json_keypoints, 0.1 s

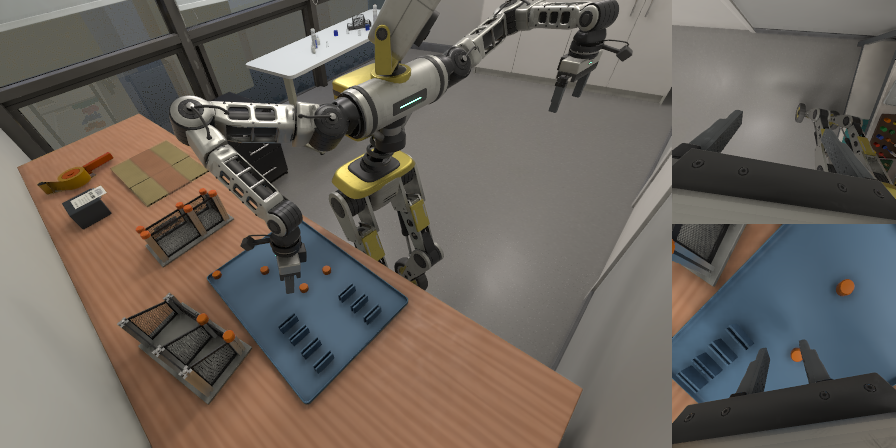R 172 -477 900, -7 -19 -98, -94 35 0, 42. L 300 431 1069, 0 0 -100, 0 -100 0, 110. Base. Camera 676 -583 1551, -63 34 -70, 58 80 -13
{"right": {"points": [179.9, -454.3, 1017.3, 200.9, -487.6, 899.8, 142.8, -465.8, 899.6]}, "left": {"points": [300.1, 430.8, 1189.1, 300.4, 365.9, 1069.0, 300.1, 495.9, 1069.1]}, "base": [0.0, 0.0, 0.000]}

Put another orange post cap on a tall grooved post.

{"right": {"points": [175.0, -436.0, 1001.0, 194.4, -468.7, 883.0, 138.7, -441.4, 882.6]}}
